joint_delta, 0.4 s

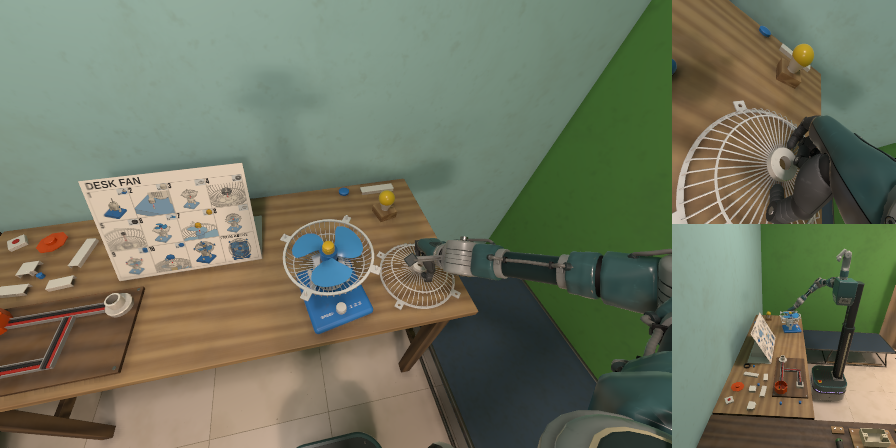R joints 61 69 -102 98 25 -34 79, 505 -341 45, 0 1 -100, 99 -13 0, 33, tips 15 13 110, 15 80 111, 6 44 74, -10 40 66, -22 39 60. Torso joints 806. Base. Camera 129 -20 725, 65 -12 -75, -19 -98 0

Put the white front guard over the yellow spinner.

R497497502497496500504498t500502500i500498499m500500500r500500500l500500500 B500500500
